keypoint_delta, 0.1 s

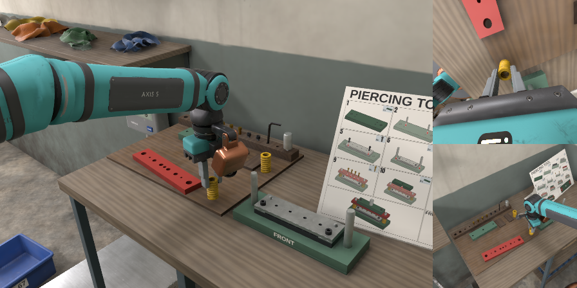R -42 499 805, -1 100 0, 83 1 56, 25. Base. Camera 572, -3 45 89, 100 6 0

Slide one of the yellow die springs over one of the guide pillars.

R520470466522500514480500486 B500500500
